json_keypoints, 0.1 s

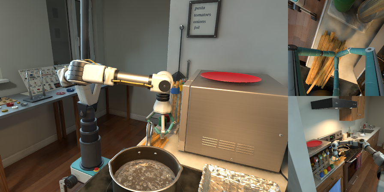R 686 -245 929, 0 0 -100, 100 -10 0, 3, tips 0 -9 163, 2 5 167, -7 5 166. Base. Camera 949 -994 1384, -41 86 -29, 90 44 2
{"arm": {"points": [686.4, -245.8, 1049.0, 674.6, -244.4, 929.1, 697.3, -246.6, 929.0], "thumb": [0.0, -9.3, 162.9], "index": [1.7, 5.0, 167.0], "middle": [-7.0, 5.5, 166.5]}, "base": [0.0, 0.0, 0.000]}

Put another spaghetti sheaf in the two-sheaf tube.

{"arm": {"points": [680.7, -243.8, 1075.9, 672.4, -241.6, 955.8, 692.3, -243.9, 956.0], "thumb": [0.0, -1.0, 159.6], "index": [-9.1, -5.0, 157.4], "middle": [4.8, -3.0, 157.9]}, "base": [0.0, -0.1, 0.000]}
